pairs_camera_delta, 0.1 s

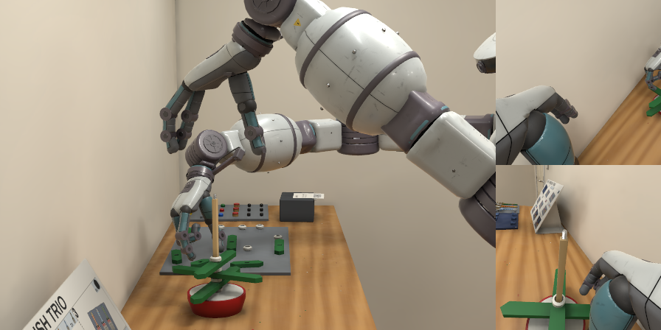R -95 187 1663, 29 95 -9, -65 13 -74, 44, tips 20 13 151, 22 101 150, 8 54 93. L -50 -36 1211, 1 99 17, 92 6 -39, 119, tips 21 14 152, 30 -130 154, 6 -130 154. Base. Camera 585, -1 -99 -17

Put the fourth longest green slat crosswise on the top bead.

R: position x=-7 y=-11 z=+53 rotation rx=+0.5 ry=+4.8 rz=+0.6 grip=+1 thumb thumb_x=+1 thumb_y=+1 thumb_z=-1 index index_x=-1 index_y=+1 index_z=+0 middle middle_x=+0 middle_y=+0 middle_z=+0 | L: position x=+2 y=-1 z=+1 rotation rx=-0.1 ry=+0.0 rz=+0.0 | base forward=+0 left=+0 turn_left=+0.0
